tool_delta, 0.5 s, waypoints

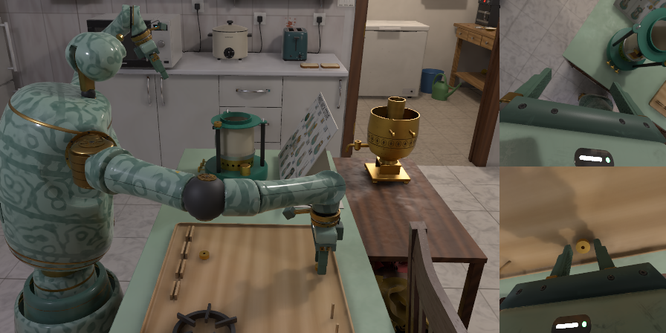R 180 677 934, 0 100 0, 2 0 100, 40. L -314 359 1630, 39 91 16, 38 0 -93, 110. Base. Camera 705, 0 41 91, 100 -1 0

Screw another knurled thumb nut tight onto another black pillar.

R500500507500500500500 B500500500
